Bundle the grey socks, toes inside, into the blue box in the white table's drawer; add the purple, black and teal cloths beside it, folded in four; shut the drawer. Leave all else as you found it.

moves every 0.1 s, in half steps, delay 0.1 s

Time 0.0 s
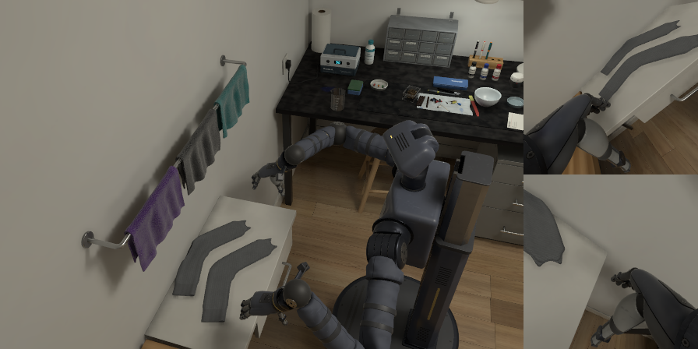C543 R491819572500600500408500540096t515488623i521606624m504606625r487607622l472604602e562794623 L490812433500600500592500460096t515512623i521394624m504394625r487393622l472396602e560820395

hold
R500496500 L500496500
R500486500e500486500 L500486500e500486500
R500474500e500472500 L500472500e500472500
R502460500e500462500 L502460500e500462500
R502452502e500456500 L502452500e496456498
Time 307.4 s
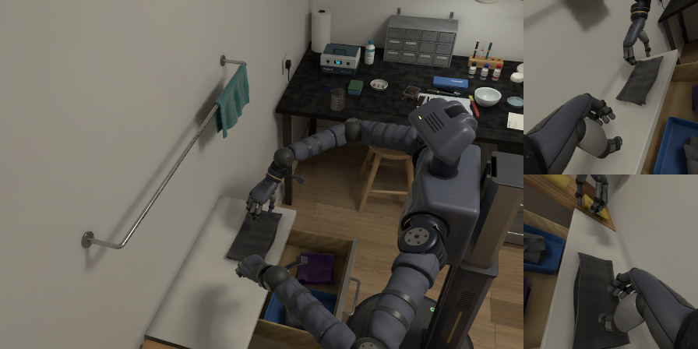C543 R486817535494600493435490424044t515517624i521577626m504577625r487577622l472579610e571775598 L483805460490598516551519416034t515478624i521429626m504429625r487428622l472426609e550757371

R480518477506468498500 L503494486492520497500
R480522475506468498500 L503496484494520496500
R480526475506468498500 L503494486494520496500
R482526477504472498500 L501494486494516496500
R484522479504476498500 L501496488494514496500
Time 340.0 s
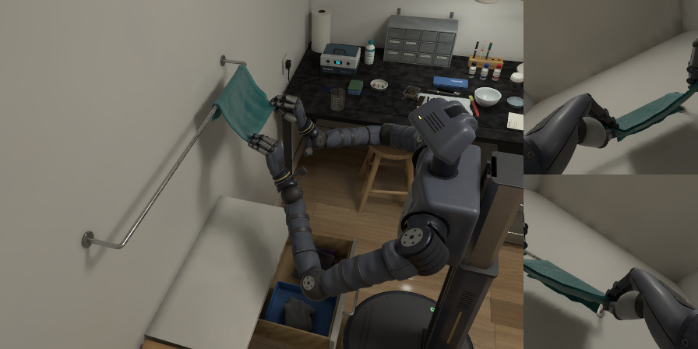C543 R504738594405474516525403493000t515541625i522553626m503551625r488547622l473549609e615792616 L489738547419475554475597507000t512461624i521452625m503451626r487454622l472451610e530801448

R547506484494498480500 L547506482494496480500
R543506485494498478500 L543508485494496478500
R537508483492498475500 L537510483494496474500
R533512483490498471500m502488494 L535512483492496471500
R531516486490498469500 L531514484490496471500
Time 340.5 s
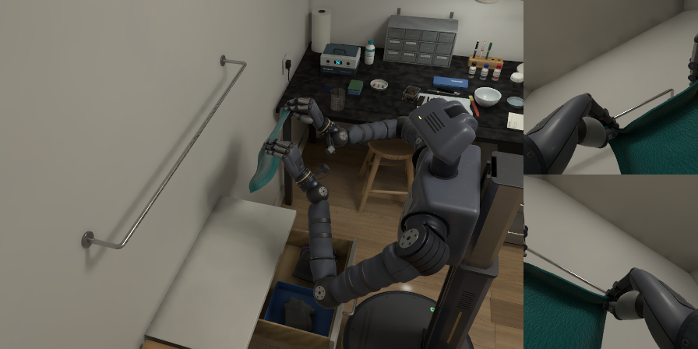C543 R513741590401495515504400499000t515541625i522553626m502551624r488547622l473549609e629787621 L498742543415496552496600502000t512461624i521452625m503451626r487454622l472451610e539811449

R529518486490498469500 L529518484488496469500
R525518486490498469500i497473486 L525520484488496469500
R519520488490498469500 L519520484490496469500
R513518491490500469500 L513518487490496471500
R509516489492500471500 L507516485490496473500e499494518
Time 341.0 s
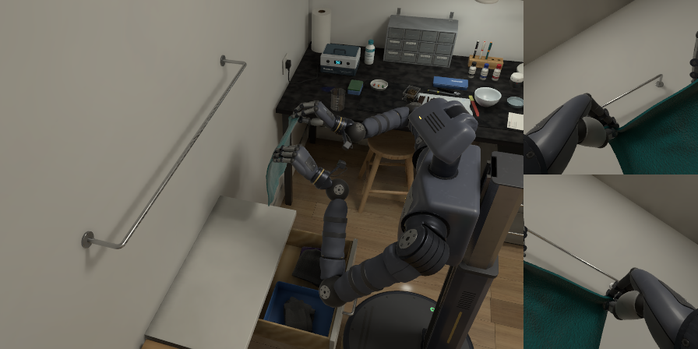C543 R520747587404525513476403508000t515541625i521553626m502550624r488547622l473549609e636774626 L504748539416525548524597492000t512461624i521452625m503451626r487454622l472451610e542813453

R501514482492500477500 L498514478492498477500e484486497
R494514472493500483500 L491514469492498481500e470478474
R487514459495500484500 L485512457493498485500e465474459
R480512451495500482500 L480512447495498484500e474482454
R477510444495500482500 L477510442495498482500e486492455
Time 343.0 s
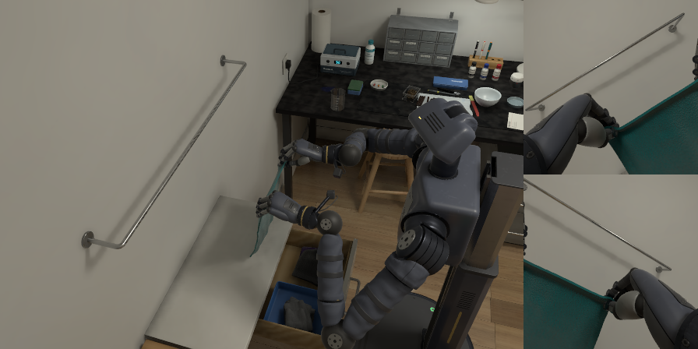C543 R506761543423563506439424520000t515542625i521553626m502550624r488547622l473549609e583788603 L490761494434563540561577480000t513461624i521452625m503451626r487454622l472451610e540805410

hold
hold
hold
hold
hold
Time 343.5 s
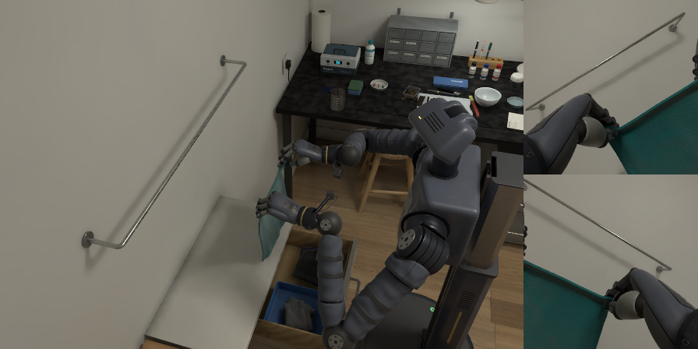C543 R506762543423563506439423520000t515542625i521553626m502550624r488547622l473549609e583788603 L490762494434563540561577480000t513460624i521452625m503451626r487454622l472451610e540805410

hold
hold
hold
hold
hold
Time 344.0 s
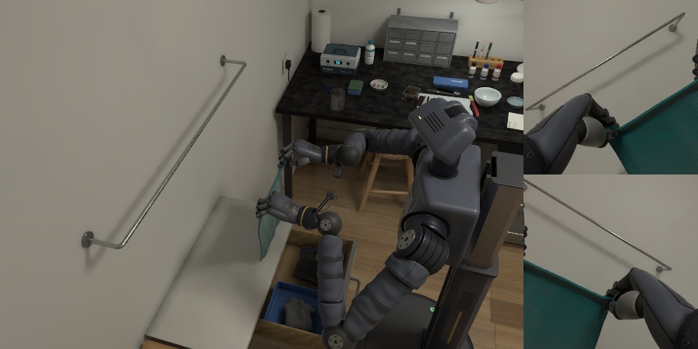C543 R506762543423563506439423520000t515542625i521553626m502550624r488547622l473549609e583788603 L490762494434563540561577480000t513460624i521452625m503451626r487454622l472451610e540805410

hold
hold
hold
R500508504 L500508498
R500520504 L500520498500498500500
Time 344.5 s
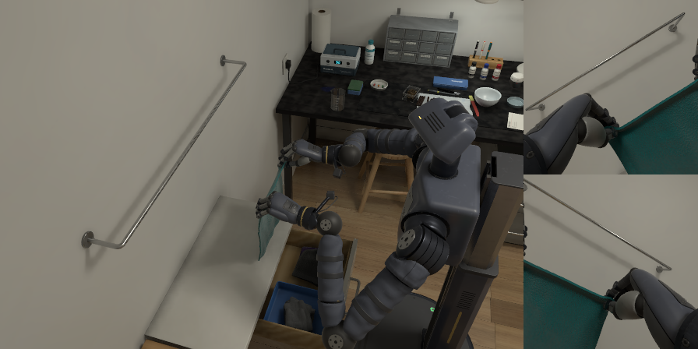C543 R506762543423563506439423520000t515542625i521553626m502550624r488547622l473549609e583788603 L490762494434563540561577480000t513460624i521452625m503451626r487454622l472451610e541805410

R500530504500502500500 L500530500
R496534506e519512507 L496536500
R487534509 L486536503
R475532512 L474532506
R467528515 L465528511
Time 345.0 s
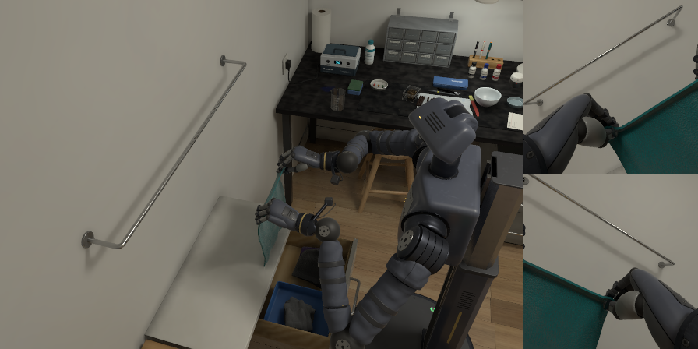C543 R503771544423563507439423520000t515542625i521553626m502550624r488547622l473549609e587792604 L488770495434563540561577481000t513460624i521452625m503451626r487454622l472451610e546809408

R461526517 L459528511
R461526517 L461526511
R465524517 L463524511
R465522517e502498502 L463524511e494500506
R465522517e498496502 L463522511
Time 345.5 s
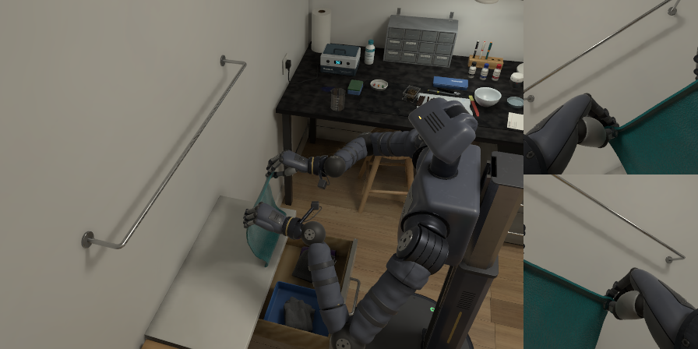C543 R493777547423563507439424520000t515542625i521553626m502550624r488547622l473549609e588793603 L478777498434563540561576480000t513460624i521452625m503451626r487454622l472451610e546810410

R465522515 L463522509
R465522515 L463524509
R465524517 L465526509
R467524517 L465526511
R467526517 L465526511
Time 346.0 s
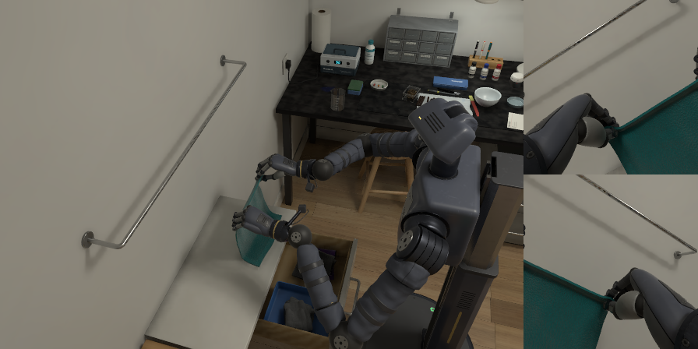C543 R484784550423563507439424520000t515542625i521553626m502550624r488547622l473549609e587794602 L468784501434563540561577481000t513460624i521452625m503451626r487454622l472451610e546811413

R467526515 L465526509
R467526515 L467528509
R467528515e496500494 L467528509
R469528516 L467528509
R469528516 L467528509
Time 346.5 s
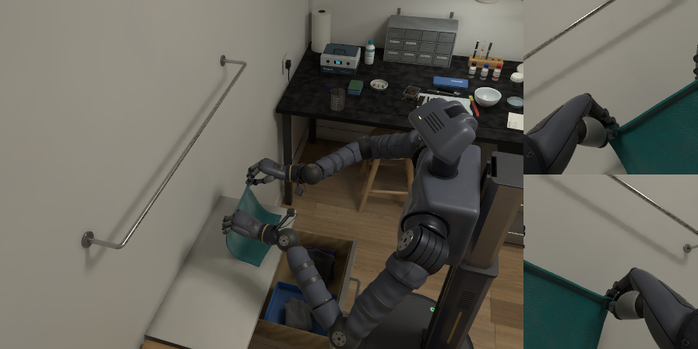C543 R474791554423563507439423520000t515542625i521553626m502550624r488547622l473549609e586795600 L458792505434563540561576480000t513460624i521452625m503451626r487454622l472451610e545812418

R469530514 L467528509
R469528514 L466528507
R469530514 L469530509
R469530516 L469530509
R473526516 L470528506
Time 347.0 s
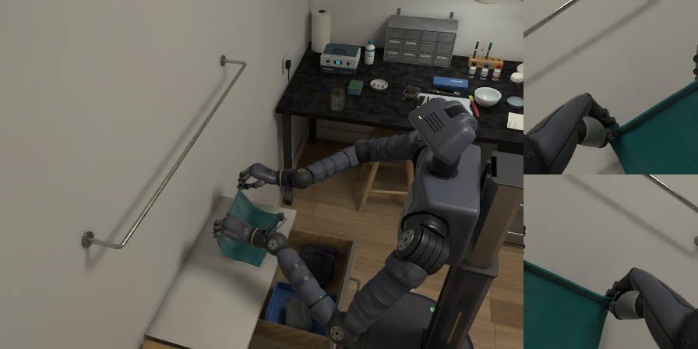C543 R466799556423563507439423520000t515542625i521553626m502550624r488547622l473549609e584797596 L451799507434563540561577480000t513460624i521452625m503451626r487454622l472451610e544813423

R477522514 L474524506e493498511
R483518511 L480518504
R489512509 L486512501
Re498496502
R500502506
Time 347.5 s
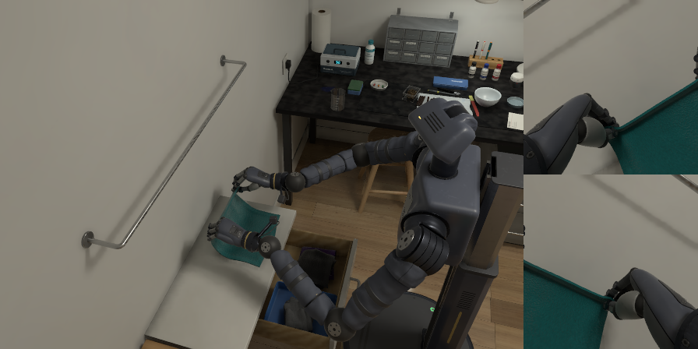C543 R462803557423563506439423520000t515542625i521553626m502550624r488547622l473549609e582798594 L446803508434563540561577481000t513460624i521452625m503451626r487454622l472451610e543813425

hold
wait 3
L500502498
R508500503 L508502495
R518502501 L515502493
R530504496 L527504490
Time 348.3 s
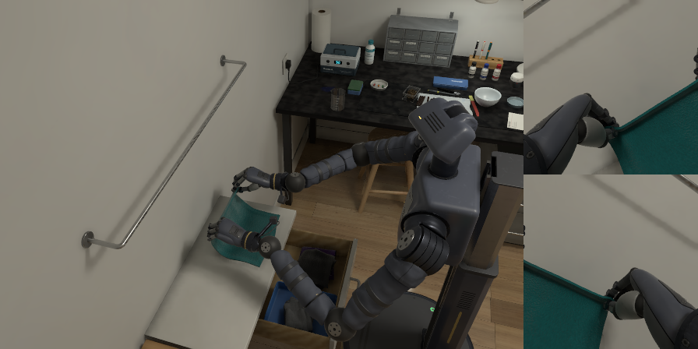C543 R463803557423563506439423520000t515542625i521553626m502550624r488547622l473549609e583798594 L448803508434563540561577481000t513460624i521452625m503451626r487454622l472451610e545814424

R536504493 L533506489498500500500
R538506493 L537508487
R538508493e521506512 L537508487
R538512493 L535512487
R538514493 L535514489
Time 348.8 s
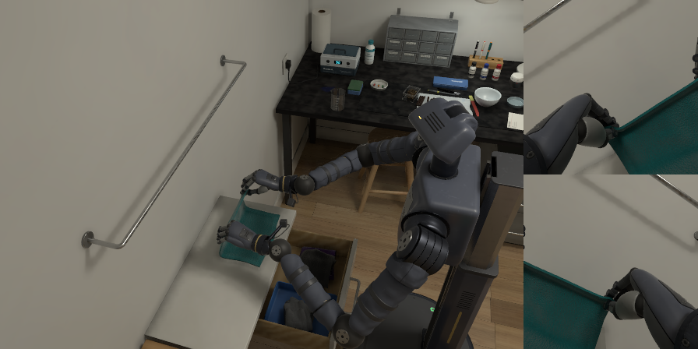C543 R472805554423563507439423520000t515542625i521553626m502550624r488547622l473549609e589801597 L457805505434563540561576480000t513460624i521452625m503451626r487454622l472451610e551817420

R535518491 L535516489
R535520491 L535518487
R535522491 L533522487
R533522491 L533522487
R533522491e521508506 L531524490e531510486
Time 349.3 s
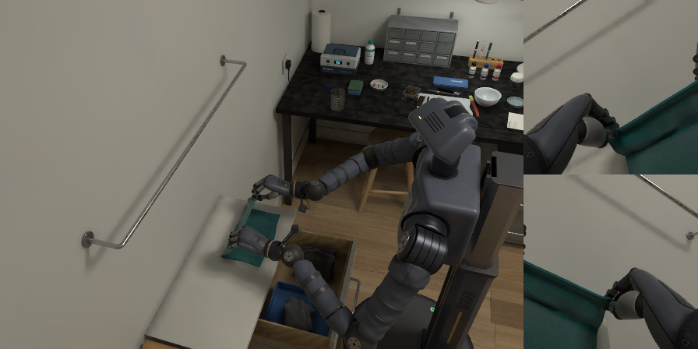C543 R482810551423563507439423520000t515542625i521553626m502550624r488547622l473549609e595806597 L467810502434563540561576480000t513460624i521452625m503451626r487454622l472451610e560821416

R532524493500500498500e521506506 L531524490
R530526494 L529526490498500498500
R530528494500500498500 L529528490
R530530494 L527530490
R528530494500500498500 L525530492
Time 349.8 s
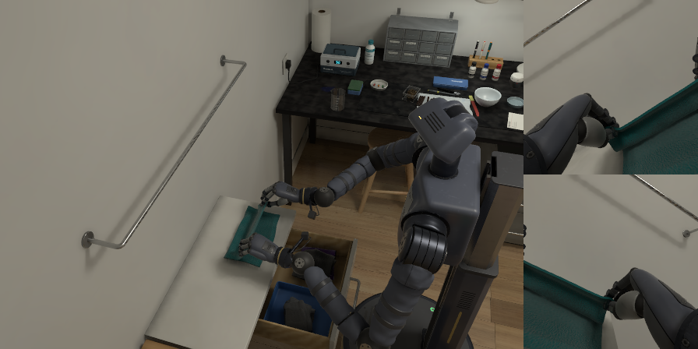C543 R489816548423564506438424520000t515542625i521553626m502550624r488547622l473549609e601809597 L474816500434564539562576480000t513460624i521452625m503451626r487454622l472451610e569824414

R526532496 L523530492500500498500
R522532496500500498500 L523532492
R520530496500500498500 L519530492498498498500
R516526497e510504501 L515528493498498498500
R512520499500502498500 L510522495
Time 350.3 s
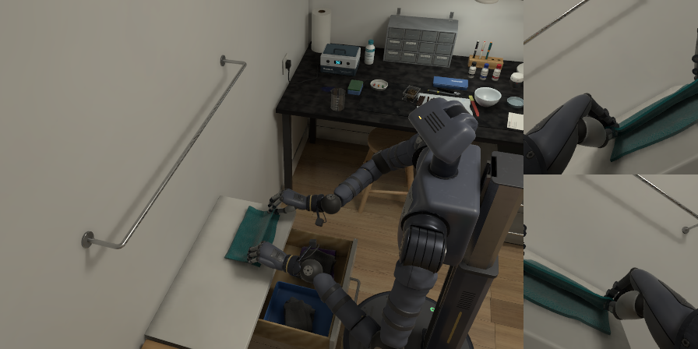C543 R496825546424565506437425520000t515542625i521553626m502550624r488547622l473549609e605811596 L480825498435565538563575479000t513460624i521452625m503451626r487454622l472451610e578826414

R508516501 L506516498500500498500
R504508502500500498500 L504508498
hold
hold
hold
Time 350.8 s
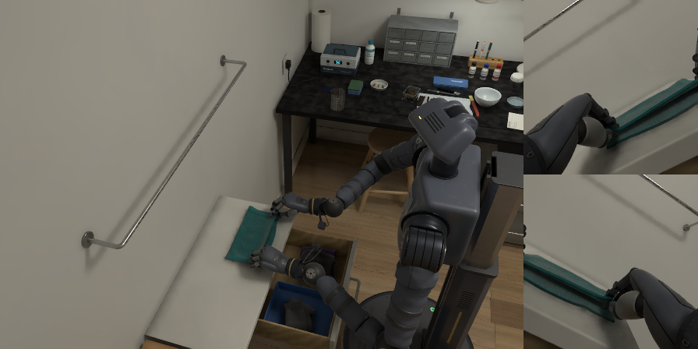C543 R497827546425566506436426520000t515542625i521553626m502550624r488547622l473549609e606812596 L481827497435566539564574480000t513460624i521452625m503450626r487453622l472451610e580827414

Rt506540476i497476488m503491495r500501500l500501500 L500498500t508460477i497522488m502512493r500499500
R500498502t503525488i498485493m503496498r500503500l499504500 L500496500t505474489i498512494m502506496r500496500l500497500
Rt500501498i499502499m502506501r500507499l499510500 L500496502t503497498i499495500m500494499r500492500l500491500
R500496502t500497500i500501499m501504501r500507500l499506500 L500496502500502500500t503500500i500495500m499496499l500494500
R500496504t499489500i501506498m500512501r500508500l500508500 L500496500t503510500i501488499m500489499r501492500l500492500
R500496502498500500500t498492500i501502499m500508501 L500496500t502507500i501493499m500495499r500495500l500496500
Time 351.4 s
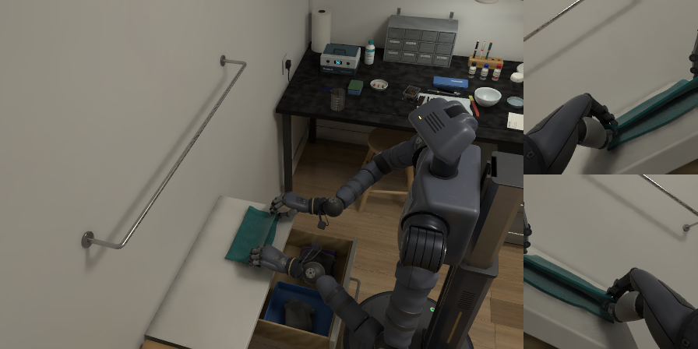C543 R497826546425566507436426520004t516538624i521557625m504556625r488555621l472557609e605812596 L481826497436566539564574479004t515462624i521444625m504443625r487445622l472443610e579826413

R500496500t499490499i500508499m500509500r500509500l501508500 L500496502t501510500i501490500m500492500r500491500l500493500
R502496500t500496500i500504500m500503500 L500496500t500505501i500495501l500493500
R500496502t500495501i500506501m500504500r500507500l500507500 L500496500t500505501i500496501m500495501r500493500l500492500
R500496502t500497501i500503501 L498496498m500497500r500496500
Lt500501500
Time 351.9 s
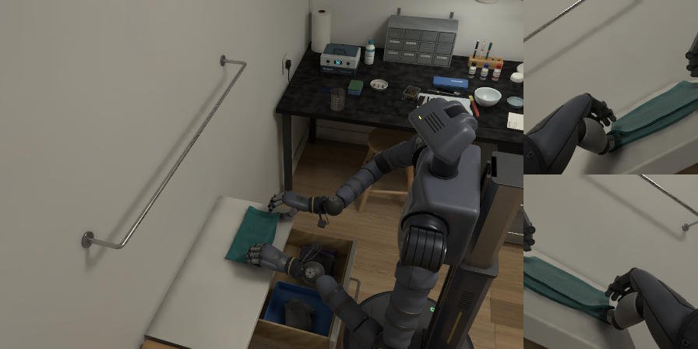C543 R497825547425566506436426521023t515527625i521566626m504566625r488566621l473568609e606811597 L481825497436566539564574479023t515472625i521434626m504434625r487434622l472432610e578826412

L500498500
hold
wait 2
R502500506i500501500r500501500 L497500492t500501500
R505498514m500501500l500501500 L497500484i500499500m500499500r500499500l500499500
R510498521502500502500r500501500 L496500474
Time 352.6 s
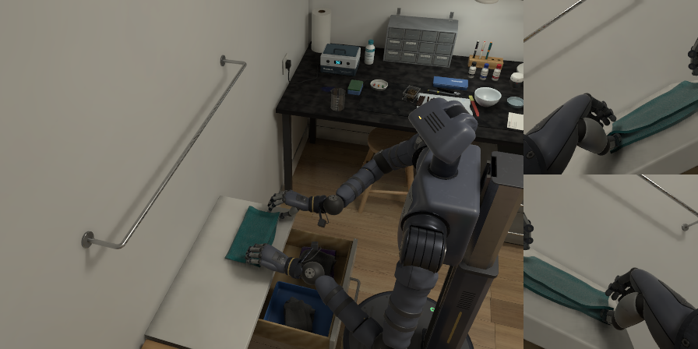C543 R497825548425566506436426521025t515527625i521567626m504566625r488567621l472569609e607811598 L480825496436566539564574479024t515473625i521434626m504433625r487433622l472431610e578826411

R512496525t500498500i500502500m500502500r500502500l500502500 L494498470500500498500t500502500i500498500m500498500r500498500l500498500
R514494529500500498500 L493494466500500496500e487480463
R516492531498500494500t500498500i500502500m500502500r500502500l500502500 L495492464498500494500t500503500i500498500m500498500r500498500l500498500e482474455
R516490529497500492500 L497490466497500492500e480472455
R516486525497500490500t500498500i500502500m500502500r500502500l500502500 L498486472497498490500t500502500i500498500m500498500r500498500l500498500e477470460
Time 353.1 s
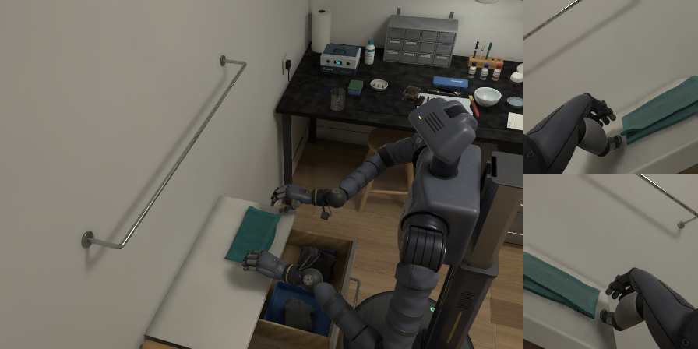C543 R501823556428569505433428521029t515525625i521569626m504569625r488570621l473572609e611807604 L479823486439570538567571478031t515476625i521431626m504430625r487430622l472428610e575820401

R514480521495500486500m500502500l500502500 L500480476497500488500r500498500e469466460
R513476515495500484500t500497500i500502500m500502500r500502500l500502500 L500474480495500484500t500502500i500498500m500498500r500498500l500498500e461460461
R511472509495500484500 L503472484495500484500e459460467
R511472507495500486500i500502500m500501500r500502500l500501500 L503472490495500486500t500502500i500498500r500499500l500498500
R508478505497500490500m500501500r500501500l500501500 L504478494495500490500r500499500
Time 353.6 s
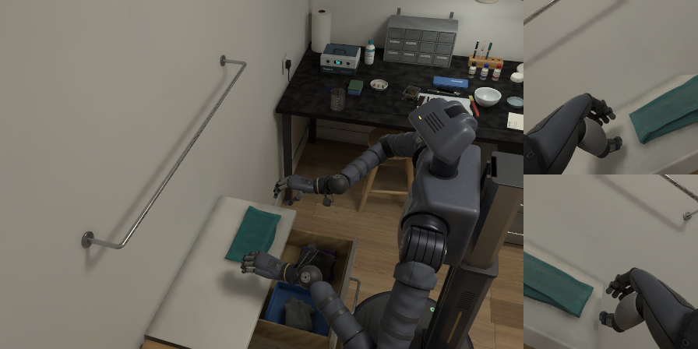C543 R505817559437577502425438524035t514522625i521572626m504572626r488572621l473574609e611800610 L480818482448578535575561476035t515478625i521428626m504428625r487428622l472426610e566811392

R504482502499500492500 L502484496497500492500
L502492498
hold
hold
hold
R498498496500494496500m500501500l500501500 L500496496498504498500
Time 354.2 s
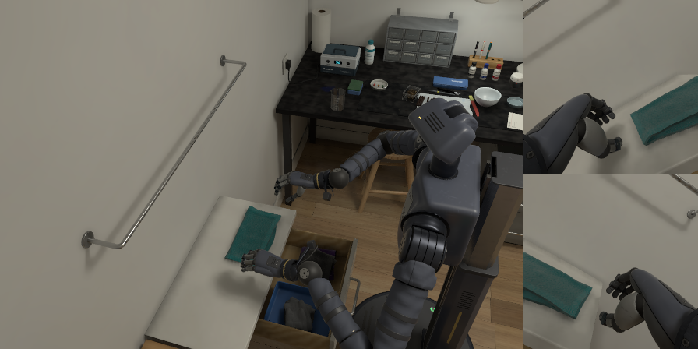C543 R505815560439579502423441525036t514522625i521573626m504572626r487573621l473575609e610798611 L480815481451580534577559475036t515479625i521428626m504428625r487427622l472425610e563808390

R493494492499488492500t501498500i500501500m500502500r500502500l500502500 L499492488496508496500
R487492487501482488500 L499488482493514492500
R485490483501476484500t500498500i500502500m500502500r500502500l500502500e473458518 L498488480491516491500t500499500i500501500l500501500
R484490481500474480500 L498486478489518489500
R484490481502472480500t500498500i500502500r500502500l500502500 L498486478489518489500
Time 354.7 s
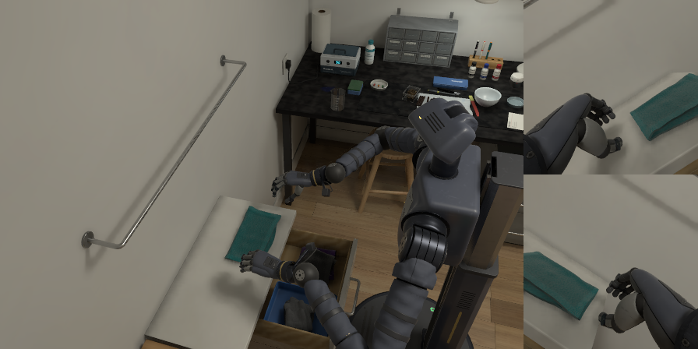C543 R503814556448585494415449512040t515520625i521574626m504575626r487575621l473577609e605790615 L480813478459584534577552464035t515478625i521428626m504428625r487427622l472425610e558795381

R482492481502472480500m500501500 L498486478489518489500
R482494479501474482500t500498500i500502500m500502500 L500488478491520491500r500501500
R482496477503474484500m500501500r500501500 L500488480491518491500
R482498477505472486500t500498500m500501500r500501500l500501500 L500488480489516493500
R480498477507470487500 L501488482490516495500
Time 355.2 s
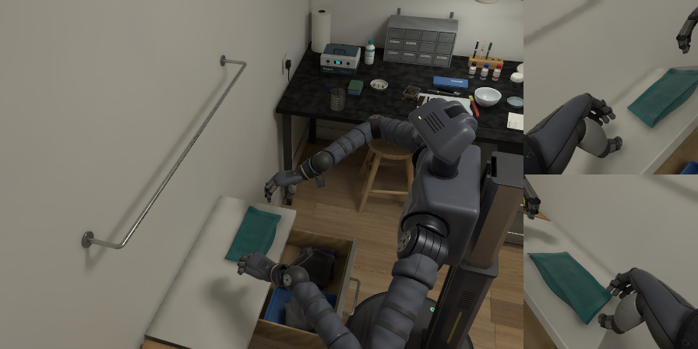C543 R499813550466593486407465488044t515517625i521577626m504577626r487577621l473579609e596780616 L481810472472591532574541447035t515478625i521429626m504428625r487428622l472426610e553778374

R480500477509470489500m500501500r500501500l500501500 L503488484490516495500
R480500477509470491500 L503490484490516495500
R480502477509470491500t500499500i500501500m500501500r500501500l500501500 L503490484490516497500
R480504475509470491500e459464485 L503490486490516497500
R480504475509470491500t500499500i500502500m500501500r500501500l500502500 L503490486490514495500
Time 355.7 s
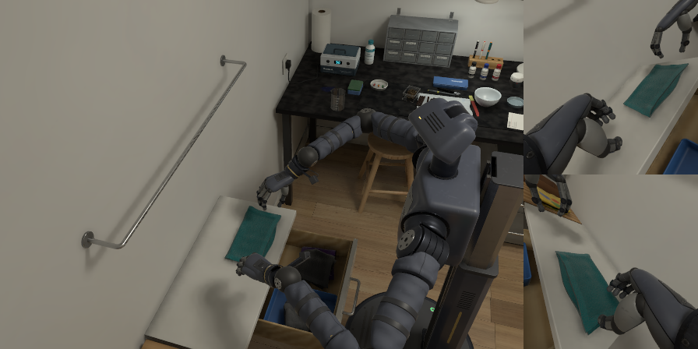C543 R494813544479597486412476460046t515516625i521577626m504578626r487578621l473580609e585770613 L482807467480595526566532432035t515478625i521429626m504428625r487428622l472426610e552770372

R478504476509470491500r500501500 L503492486490514495500
R478504476509470491500t500499500m500501500r500501500 L503492486490516497500
R478504476509470491500r500501500 L503492486490516497500
R480506475509470493500 L503492486490516497500
R480508475508470495500 L503494484490516497500
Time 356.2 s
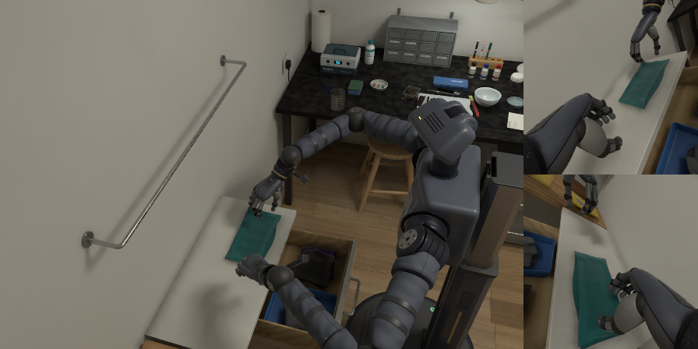C543 R489815538491599491425487435049t515515625i522579626m504579626r487579621l473582609e573767604 L483805463487597519557523421035t515478625i521429626m504428625r487428622l472426610e551768372

R478510476506468496500 L503492484492518497500
R478514476506468498500 L503492486492520497500
R480518475506468498500 L503494486492520497500
R480522474506468498500 L501494486494518496500
R480524474506468498500 L503494486494518494500
